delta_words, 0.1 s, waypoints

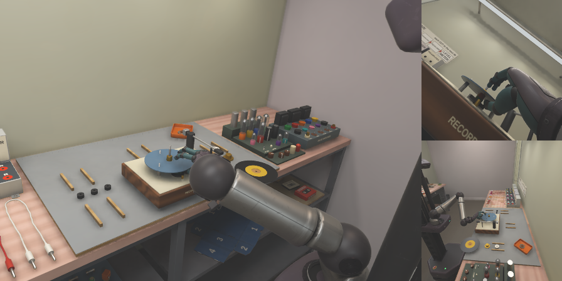R -44 519 950, -76 30 57, -36 -93 1, 31, tips 15 23 124, 24 69 125, 6 69 125, -10 40 65, -22 39 58. Base. Camera 637, 4 41 91, 99 -11 0

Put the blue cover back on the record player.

R right 30 up 1 near 16 tipnear 3 ccw 2 tipleft 1 close 1t500501500i500500500m500500500r500500501l500500502 B500500500
